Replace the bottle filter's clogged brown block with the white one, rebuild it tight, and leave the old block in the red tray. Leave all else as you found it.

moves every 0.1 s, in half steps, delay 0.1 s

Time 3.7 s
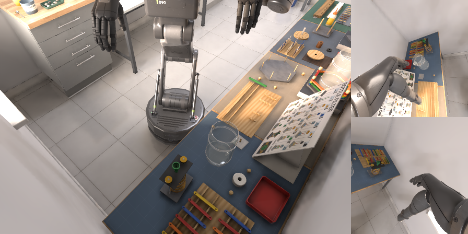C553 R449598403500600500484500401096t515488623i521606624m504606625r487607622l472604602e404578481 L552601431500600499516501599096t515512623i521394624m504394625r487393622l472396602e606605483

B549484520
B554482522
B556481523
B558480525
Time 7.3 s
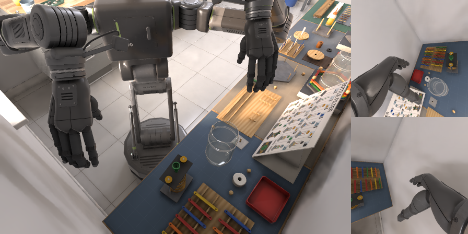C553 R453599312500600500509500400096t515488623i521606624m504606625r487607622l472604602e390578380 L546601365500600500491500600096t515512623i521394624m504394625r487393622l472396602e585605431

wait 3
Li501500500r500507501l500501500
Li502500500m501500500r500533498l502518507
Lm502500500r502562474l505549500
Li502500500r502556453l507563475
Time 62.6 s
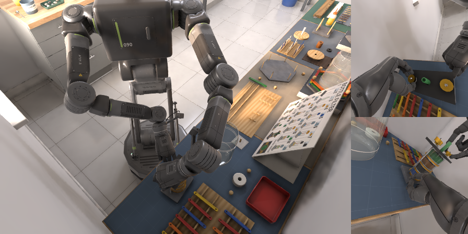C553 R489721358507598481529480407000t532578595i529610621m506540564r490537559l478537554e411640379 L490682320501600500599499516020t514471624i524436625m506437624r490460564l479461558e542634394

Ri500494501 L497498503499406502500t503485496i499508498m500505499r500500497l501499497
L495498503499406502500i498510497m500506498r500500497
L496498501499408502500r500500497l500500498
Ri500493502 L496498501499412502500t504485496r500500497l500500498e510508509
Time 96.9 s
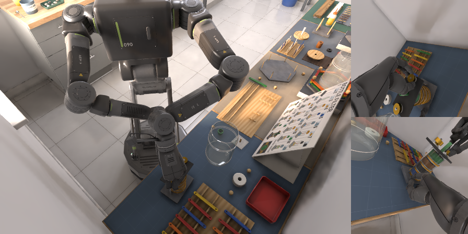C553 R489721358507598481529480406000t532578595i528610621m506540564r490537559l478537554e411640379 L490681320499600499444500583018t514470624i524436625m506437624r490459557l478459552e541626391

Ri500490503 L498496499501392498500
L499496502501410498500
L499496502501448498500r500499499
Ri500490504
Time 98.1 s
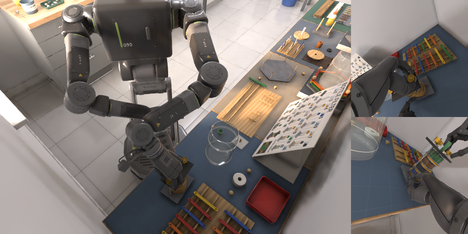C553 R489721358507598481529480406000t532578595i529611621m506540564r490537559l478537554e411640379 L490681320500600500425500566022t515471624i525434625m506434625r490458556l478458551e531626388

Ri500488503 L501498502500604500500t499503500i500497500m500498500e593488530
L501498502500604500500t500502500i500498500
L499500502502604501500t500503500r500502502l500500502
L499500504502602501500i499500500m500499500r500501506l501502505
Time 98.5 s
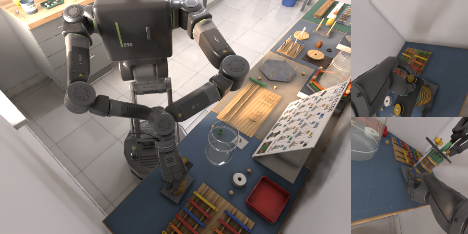C553 R489721358507598481529480406000t532578595i529610621m506540564r490537559l478537554e411640379 L490681320500600500487500599027t515474624i524432625m506432625r490459557l478458551e548624394

Ri500488504 L499500502500600500500r500501506l500501503e549488526
L499498502499592502500l501502505e531478515
L500498500499584502500r500500502l500502503
L500496500499578502500i500499500r500500502
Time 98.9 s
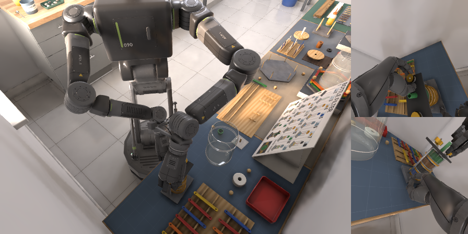C553 R489721358507598481529480406000t532578595i529610621m506540564r490537559l478537554e411640379 L490681320500600500555500584029t515475624i524432625m506431625r490460563l479461557e555621397

L500498500502578501500r500500502l500500502
L498498499500578500500r500500502
L498498501500580500500m500499500r500500502
L498498501500588500500
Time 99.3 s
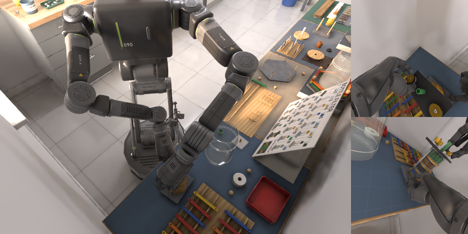C553 R489721358507598481529480406000t532578595i529610621m506540564r490537559l478537554e411640379 L490681320500600500590500544029t515475624i524431625m506431625r490460565l479461559e551626396

L498496501500584500500
Ri499488504 L495498503499554502500l500500501
hold
hold
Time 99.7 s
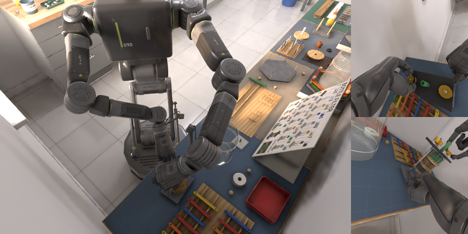C553 R489721358507598481529480406000t532578595i529610621m506540564r490537559l478537554e411640379 L489681320499600500599501513030t515475624i524431625m506431625r490460566l478461560e541627391

hold
hold
hold
Ri500487503 L500498500t500497500i500503500m500503500
Lt500496500i500504500m500504500
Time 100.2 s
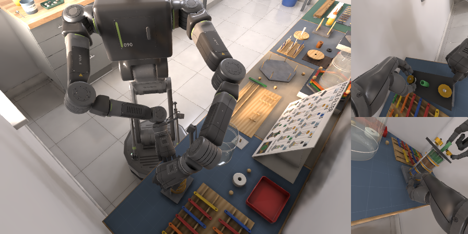C553 R489721358507598481529480406000t532578595i528610621m506540564r490537559l478537554e411640379 L490681320500600500599500513029t515475624i524431625m506431625r490460566l478461560e541627391

L500498500t500496500i500504500m500504500
L498498499498492499500t500496500i500504500m500504500
L498498499499462498500i500501500m500501500l501500499e538496519
L499498502501428498500t501491498i499503499m500502499r500500498l501500498
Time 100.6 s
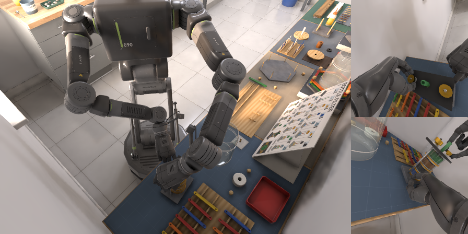C553 R489721358507598481529480406000t532578595i529610621m506540564r490537559l478537554e411640379 L490681319501600499597500523022t515472625i524436625m506435625r490460566l479461560e544627393

L499496504500414500500t501488497i499503499m500503499r500500497l501500497e566478531
L499498504499416502500t502488496i499505498m500505498
L497498503499422502500t503488496i499506498m499506497r500500497l500500497
Ri500487504 L498496501499422502500t503488496i499507498m499507497r500500497
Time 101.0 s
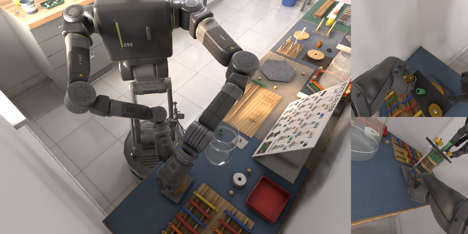C553 R489721358507598481529480406000t532578595i529610621m506540564r490537559l478537554e411640379 L490681320501600500570500572019t514469624i523435625m506435625r490460563l479461557e554622397

L498496501499422502500t503493498i499504499m500504498l500500498
L498496501500418500500t503491498i499505499m500504499r500500497l501499498
L498496501500408500500t502493498i499504499l501499498
Ri500488504 L498496499500400500500t502490497i499506498m500505498r500499497l500499498
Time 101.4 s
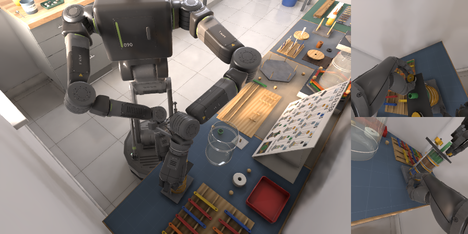C553 R489721358507598481529480406000t532578595i529610621m506540564r490537559l478537554e411640379 L490681320500600500521500598019t515469624i523435625m506435625r491460559l479460554e553620396

L498496499498396499500t502489497i499507498m500506498l500500498
L498496499498394499500t502488497l500500498
L498496499500394500500t502486496i499508498m500507498r499499499l500499498
L500496500500394500500t503485496r499499499e404510465
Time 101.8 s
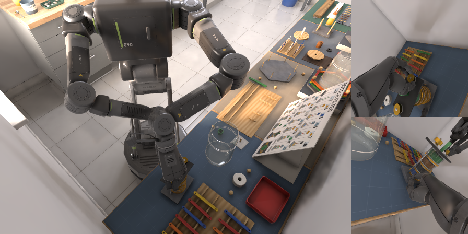C553 R489721358507598481529480406000t532578595i529610621m506540564r490537559l478537554e411640379 L490681320499600499452500588018t514470624i523436625m506436624r490459557l479459551e541623390

Ri499488504 L500496500501394498500m500507498
L499496502501410498500
L499496504502444501500r500498499
hold
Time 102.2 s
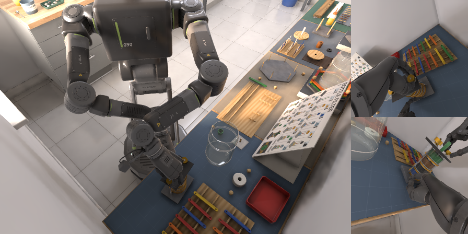C553 R489721358507598481529480406000t532578595i529610622m506540564r490537559l478537554e411640379 L490681320500600499411500546018t514469624i524436625m506436625r490458556l478458551e525625386

Ri499489503
Lt503487496
Lt502491498i499506499m500505498
Ri500489503
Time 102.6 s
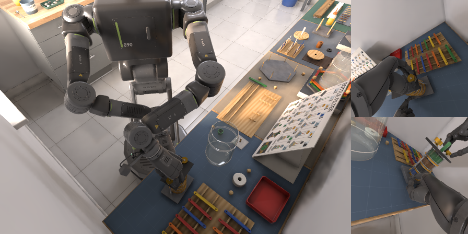C553 R489721358507598481529480406000t532578595i529610621m506540564r490537559l478537554e411640379 L490681320500600500411500545019t515470624i524436625m506436625r490457556l478458551e524625386

hold
L499496502t502490497i499506498
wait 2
Lt501494499i499503499m500503499
L499496502500508500500t500499500i500501500m500501500
L499496502500542500500t500501500i500499500m500499500
Ri499489503 L499496502500578500500t500501500i500499500m500498500e575486514
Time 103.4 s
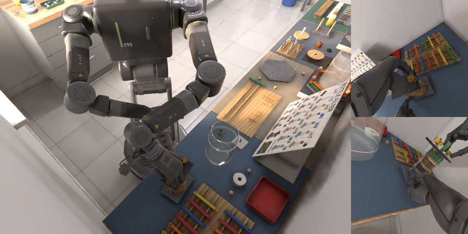C553 R489721358507598481529480406000t532578595i529610621m506540564r490537559l478537554e411640379 L490681320500600500416500554021t514471624i524435626m506435626r490457556l478458551e527625387

L499496502500600500500t500502500i500498500m500498500
L499498504500604500500t500502500i500497500m500498500
L499500504500604500500t500503500i500497500m500497500e586490534
L499500502500606500500
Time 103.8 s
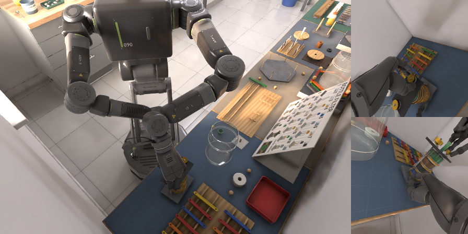C553 R489721358507598481529480406000t532578595i529610621m506540564r490537559l478537554e411640379 L490681320501600500479500598027t515474624i524432625m507432625r490457556l478458551e545622392

L499498502500604500500r500501501l500500501
L499498502499600502500t500501500r500502504l500501503e547490525
L499498502499590502500r500501503l501503504e529482514
L501496498499580502500r500502506l501502505
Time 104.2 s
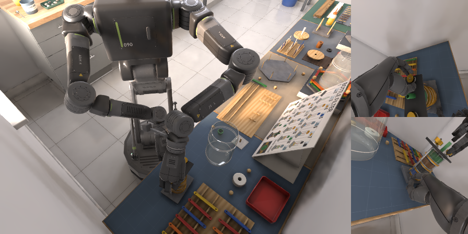C553 R489721358507598481529480406000t532578595i528610621m506540564r490537559l478537554e411640379 L490681320501600500538500592029t514475624i524431625m507431625r490458559l478460553e555620397

Ri500488504 L500498500500574500500r500501504l500501503
L500498500500576500500r500500504l500500502
L498498501500576500500r500500502l500500502
L498498501500578500500r500500502
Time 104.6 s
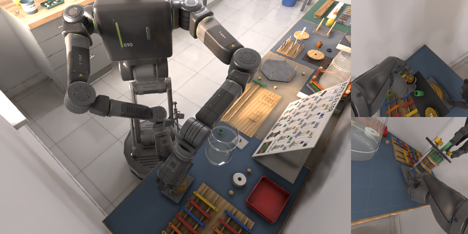C553 R489721358507598481529480406000t532578595i529610621m506540564r490537559l478537554e411640379 L490680320501600500579500562029t514475624i524431625m507431625r490459563l478461557e553623396

L498498501500588500500r500500502l500500502
L498498501500586500500r500500502
L495496503499554502500l501500502
L497498503r500501501
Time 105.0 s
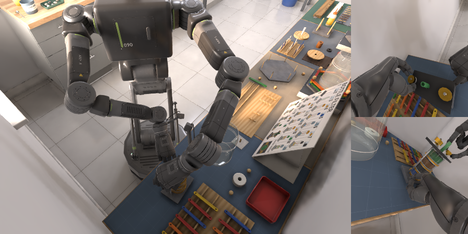C553 R489721358507598481529480406000t532578595i529610621m506540564r490537559l478537554e411640379 L490680320500600500599500515029t514475624i524431625m507431625r490459566l478461559e542626391

hold
Lt501500500
hold
hold
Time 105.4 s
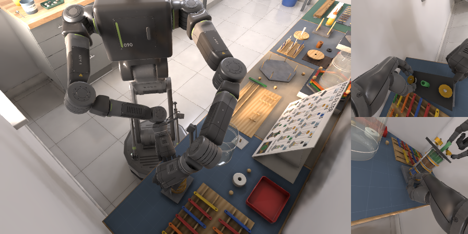C553 R489721358507598481529480406000t532578595i529610621m506540564r490537559l478537554e411640379 L490680320500600500599500514029t515475624i524431625m507431625r490460566l479461560e542626391

L500500500
hold
L500500500
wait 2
Ri499488503 Lt500499500i500502500m500502500
Lt500495500i500505500m500505500
Li500505500m500505500
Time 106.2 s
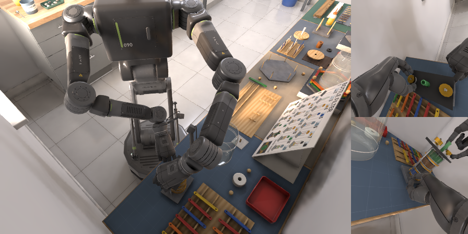C553 R489721358507598481529480406000t532578595i529610621m506540564r490537559l478537554e411640379 L490681320500600500599500514028t515475624i524432626m507432625r490460566l479461560e542627391

L498498501500492500500t500495500i500504500m500505500
L498498501501462498500t500497499i500501499m500501499l500500499
L498498501501428498500t501490497i499503498m500503498r500500498l500500498
L499498504500416500500t502484495i499506498m499506497r500500497l500500497
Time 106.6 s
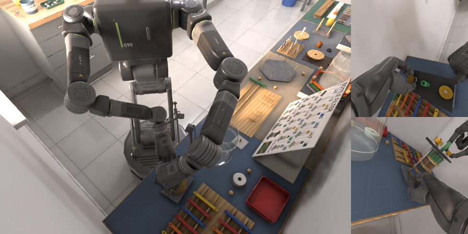C553 R489721358507598481529480406000t532578595i529610621m506540564r490537559l478537554e411640379 L490681319501600500595499530021t514472625i524436625m507436625r490460566l479461559e548626394

L497498503498416501500t503484495i499507498r500500497
Ri500489504 L497496503499422502500i499508498m499508497r500500497l501500497
L496496501499422502500r500500497
L498496501499422502500m500508497r500500497l501499498
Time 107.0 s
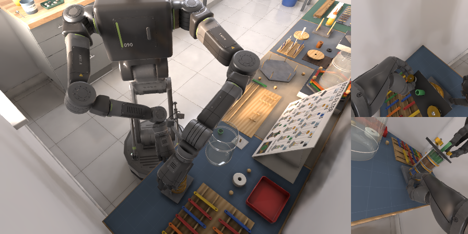C553 R490721358507598481529480406000t532578595i528610621m506540564r490537559l478537554e411640379 L490681320500600500565500576019t514470624i524436625m506436625r490460562l479461556e555622397

L498496501500418500500r500500497l500500498
L498498501500410500500
L498498499500402500500r500499497l500500498
Ri500489503 L498496499500396500500
